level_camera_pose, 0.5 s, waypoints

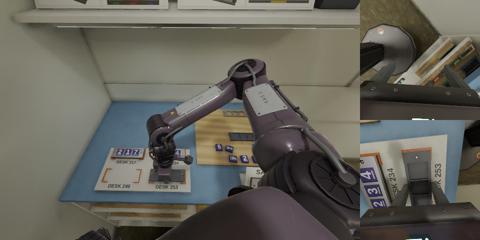R -54 606 259, 0 100 0, -2 0 -100, 51. L -206 611 5, -12 99 0, -62 -7 78, 110. Base. Head -34 46. Camera 641, 0 72 69, 100 0 0
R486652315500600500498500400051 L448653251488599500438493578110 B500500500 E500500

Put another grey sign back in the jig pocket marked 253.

R486654315500600500498500400061 L448653251488599500437492577110 E502500
